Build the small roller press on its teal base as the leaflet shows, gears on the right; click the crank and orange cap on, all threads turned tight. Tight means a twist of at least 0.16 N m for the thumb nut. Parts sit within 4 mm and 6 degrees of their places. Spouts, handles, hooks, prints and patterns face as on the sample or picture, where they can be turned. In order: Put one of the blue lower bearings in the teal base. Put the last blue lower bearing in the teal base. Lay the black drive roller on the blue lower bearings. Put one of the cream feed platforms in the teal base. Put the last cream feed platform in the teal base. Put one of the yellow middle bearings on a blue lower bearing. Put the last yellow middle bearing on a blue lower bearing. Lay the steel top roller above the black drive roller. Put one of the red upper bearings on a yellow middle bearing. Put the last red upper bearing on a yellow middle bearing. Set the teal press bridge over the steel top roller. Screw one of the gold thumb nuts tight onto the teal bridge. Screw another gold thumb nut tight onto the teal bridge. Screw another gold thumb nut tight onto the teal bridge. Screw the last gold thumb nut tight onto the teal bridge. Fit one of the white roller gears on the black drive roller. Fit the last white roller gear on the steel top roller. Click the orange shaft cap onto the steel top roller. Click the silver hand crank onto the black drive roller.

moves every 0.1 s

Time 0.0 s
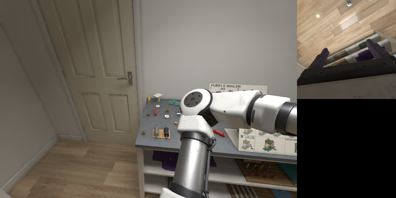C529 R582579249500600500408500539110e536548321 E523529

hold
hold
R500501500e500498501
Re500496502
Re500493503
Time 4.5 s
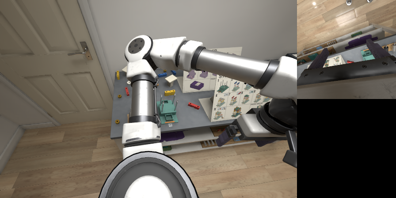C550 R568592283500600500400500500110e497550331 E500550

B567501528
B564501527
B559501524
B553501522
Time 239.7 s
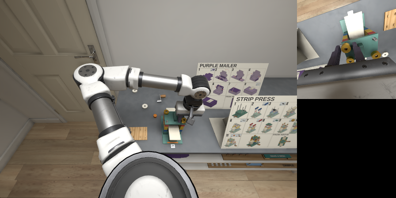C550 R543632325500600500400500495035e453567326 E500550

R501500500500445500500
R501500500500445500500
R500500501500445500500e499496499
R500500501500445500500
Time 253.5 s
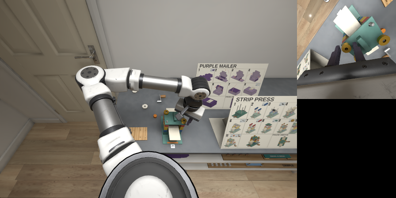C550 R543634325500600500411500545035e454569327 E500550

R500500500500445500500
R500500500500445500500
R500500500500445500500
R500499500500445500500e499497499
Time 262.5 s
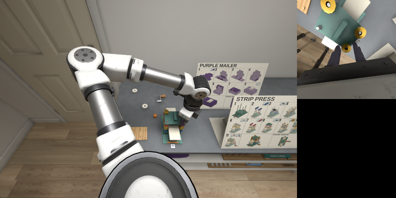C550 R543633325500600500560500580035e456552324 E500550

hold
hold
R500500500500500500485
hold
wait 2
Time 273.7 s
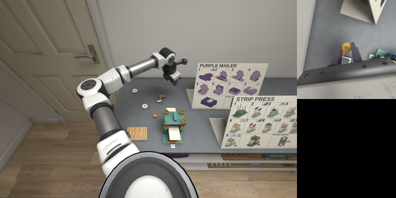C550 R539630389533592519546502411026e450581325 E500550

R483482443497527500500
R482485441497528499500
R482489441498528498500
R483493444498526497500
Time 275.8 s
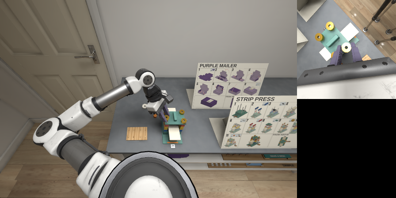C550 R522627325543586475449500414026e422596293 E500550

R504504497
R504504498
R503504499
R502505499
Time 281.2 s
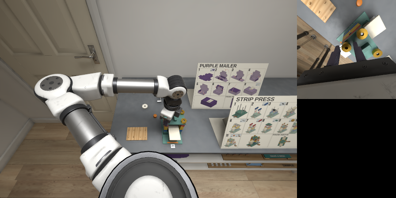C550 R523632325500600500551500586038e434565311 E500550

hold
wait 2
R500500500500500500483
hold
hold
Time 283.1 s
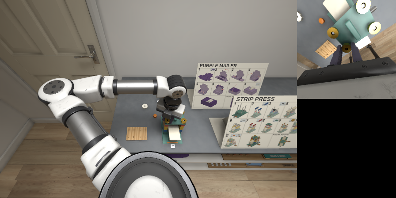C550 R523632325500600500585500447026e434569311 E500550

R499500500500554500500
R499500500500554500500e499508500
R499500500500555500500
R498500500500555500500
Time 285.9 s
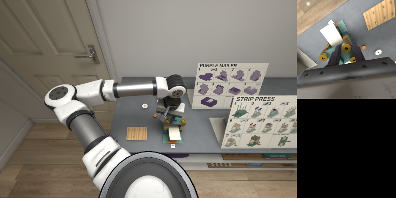C550 R523632325500600500404500526035e434576311 E500550

R500500500500445500500
R500500500500445500500
R500500500500445500500e501500500
R500500500500445500500
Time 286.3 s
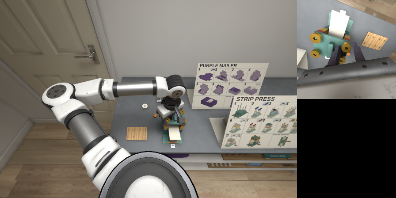C550 R523632325500600500420500440035e433574311 E500550

R500500500500445500500
R500500500500445500500
R500500500500444500500
R500500500500444501500
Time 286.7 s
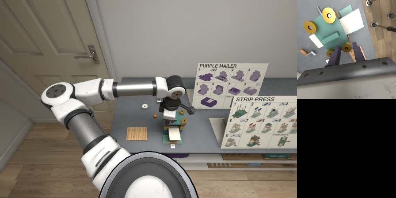C550 R523633325500600500488500401035e433573311 E500550

R500500500500445501500e500498501
R500500500500445500500
R500500500500445500500
R500500500500445500500
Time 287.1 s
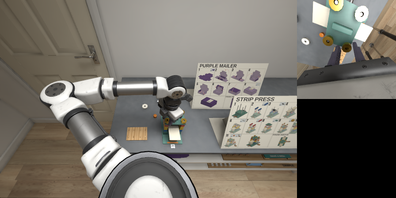C550 R523632325500600500563500423035e434571311 E500550

R500500500500445500500
R500500500500445500500
R500500500500445500500e499497499
R500500500500445500500
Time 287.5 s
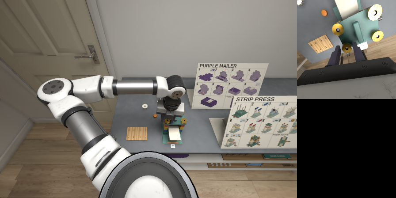C550 R523632325500600500600500492035e434569311 E500550

R500500500500445501500
R500500500500445501500e501495501
R500500500500445500500
R500500500500445500500
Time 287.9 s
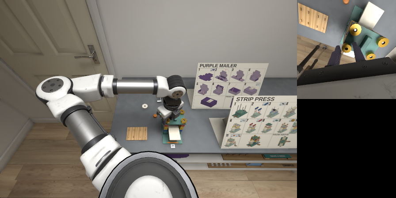C550 R523632325500600500575500566035e434567311 E500550

R500500500500457500500
R500500500500478500500
hold
hold
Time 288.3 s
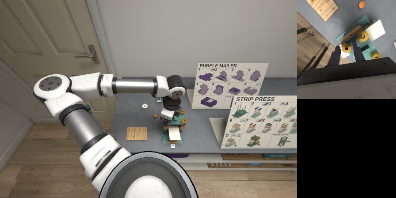C550 R523632325500600500543500590035e434565310 E500550

R500500500500501500486
hold
hold
hold
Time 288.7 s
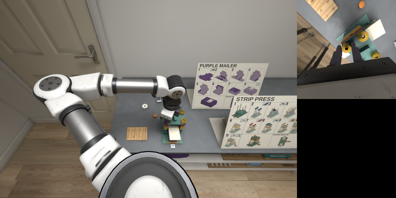C550 R523632325500600500544500590026e434565310 E500550

hold
hold
R500500500500504500493
R500500500500522500504
R500500500500542500500
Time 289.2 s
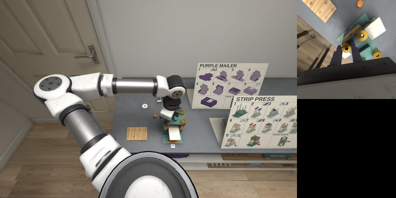C550 R523632325500600500555500583026e434566310 E500550

R500500500500553500500e499510501
R500500500500555500500
R500500500500555500500
R500500500500555500500
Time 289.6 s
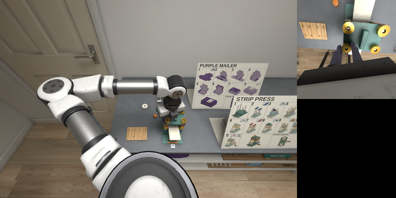C550 R523632325500600500598500520026e434569311 E500550

R500500500500555500500
R499500500500555499500
R499500500500555499500
R499500500500555500500
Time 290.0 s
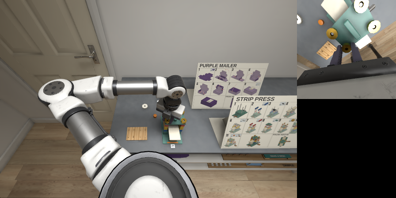C550 R523632325500600500582500443026e434570311 E500550

R499500500500556500500e499507500
R499500500500556500500
R499500500500555500500
R498500500500555500500
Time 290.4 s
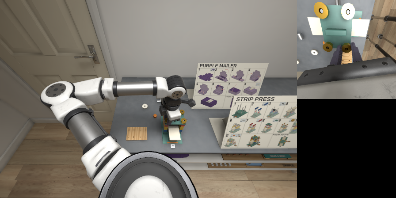C550 R523633325501600500516500401026e434573311 E500550

R498500500500555500500
R499500501500555500500
R499500501500555500500e502505501
R500500501500555500500
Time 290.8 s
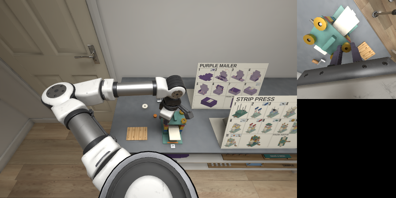C550 R523632325500600500448500415026e434574311 E500550

R500500500500555500500
R500500500500555500500
R499500500500555500500
R499500500500556499500
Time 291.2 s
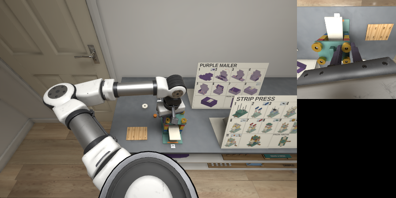C550 R523632325500600500401500488025e434575311 E500550

R499500500500556499500
R499500500500555500500
R499500500500555500500
R499500500500551500510
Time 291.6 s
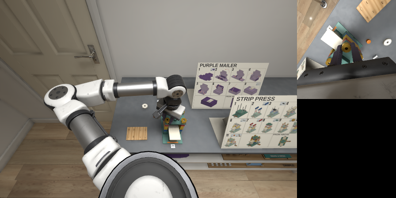C550 R523632325500600499423500564025e434576311 E500550

R499500500500533500500
hold
R499500500500502500500
hold
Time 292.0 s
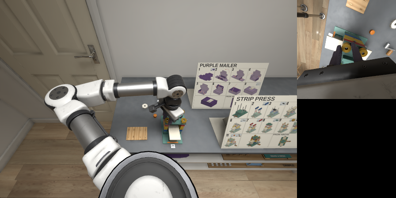C550 R523632325500600500445500583035e434576311 E500550

hold
R500500500500496500500
R500500500500477500500e500503500
R500500500500457500500
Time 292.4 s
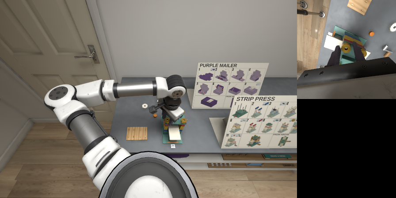C550 R523632325500600500434500575035e434576311 E500550

R500500500500447500500
R500500500500445500500
R500500500500445500500
R500500500500445500500e501499500
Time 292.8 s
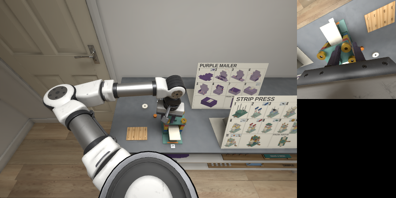C550 R523632325500600500400500507035e433575311 E500550

R500500500500445500500
R501500500500445500500
R500500500500445500500
R500500500500445500500e501498500
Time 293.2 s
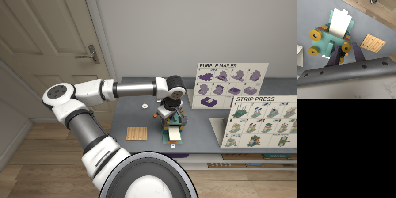C550 R523633325500600500426500433035e433574311 E500550

R500500500500445500500
R500500500500445500500
R500500500500445500500
R500500500500445500500e500499500
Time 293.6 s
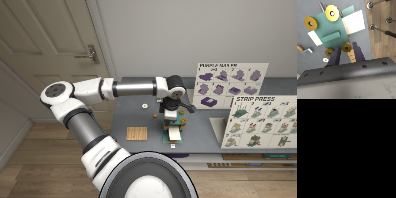C550 R523632325500600500497500400035e433572311 E500550

R500500500500445500500
R500500500500445500500
R500500500500445500500
R500500500500445500500
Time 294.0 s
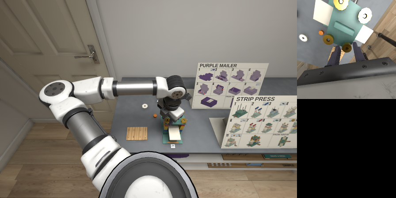C550 R523632325500600500570500429035e434571311 E500550

R500500500500445500500e500498500
R500500500500445500500
R500500500500445500500
R500500500499445500500
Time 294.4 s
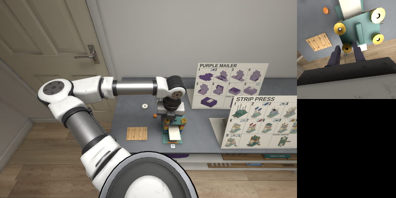C550 R523633325500600500600500501035e434569311 E500550

R500500500499445500500e501497500
R500500500500445501500
R500500500500445501500
R500500500500449500500e499496499
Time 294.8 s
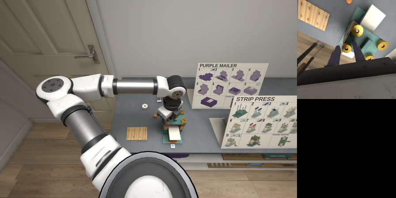C550 R523633325500600500568500573035e434567311 E500550

R500500500500467500500
R500500500500487500500
hold
hold
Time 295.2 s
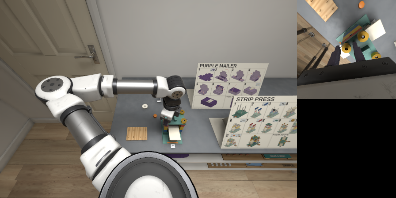C550 R523633325500600500544500590035e434567311 E500550

R500500500500501500485
hold
hold
hold
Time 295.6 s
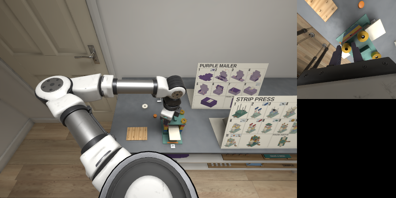C550 R523633325500600500545500589026e434567311 E500550

hold
hold
R500500500500503500500
R500500500500522500494
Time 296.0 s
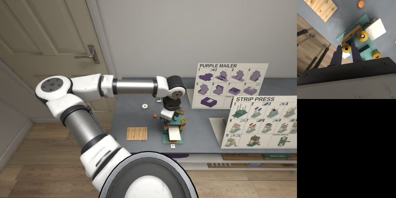C550 R523633325500600500549500587025e434567311 E500550

R500500500500543500500
R500500500500553500500
R500500500500555500500e500508501
R500500500500555499500
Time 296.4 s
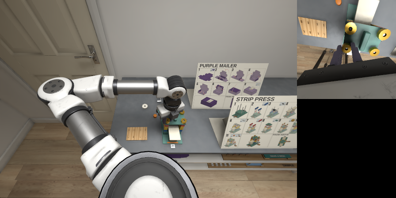C550 R523633325500600500596500529025e434568311 E500550

R500500500500555499500
R500500500500555500500
R499500500500555500500
R499500500500555499500
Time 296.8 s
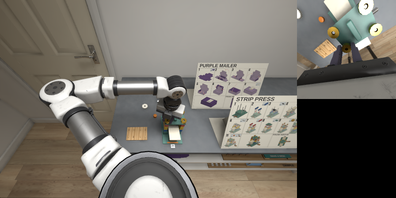C550 R523633325500600500587500451025e434570311 E500550

R499500500500555500500
R499500500500555500500e499507500
R499500500500555500500
R499500500500555500500
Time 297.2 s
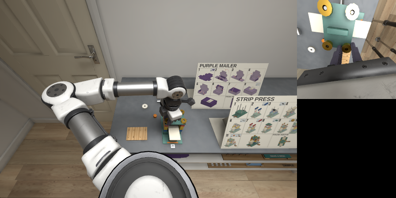C550 R523633325500600500525500403025e434573311 E500550

R498500500500555500500
R498500500500555500500
R498500501500555500500
R498500501500555500500e498506499
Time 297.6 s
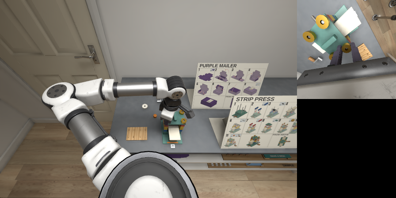C550 R523633325500600500448500415025e434574311 E500550

R498500501500555500500
R499500501500555500500
R499500501500555500500
R499500501500555500500
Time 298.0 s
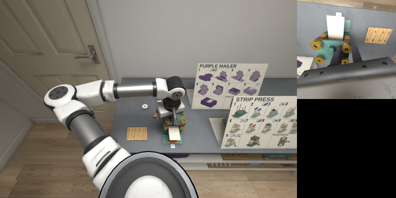C550 R523633325500600499402500478025e434576311 E500550

R499500502500555500500e499504500
R499500502500555500500
R499500502501555500500
R500500502501555499500
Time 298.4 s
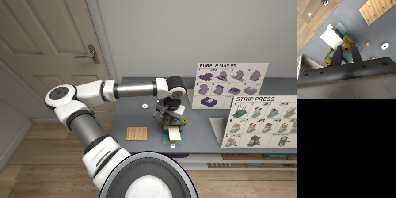C550 R523633325500600499417500556025e434576311 E500550

R500500501500552499510
R500500501500533499500
hold
R500500501500502500500
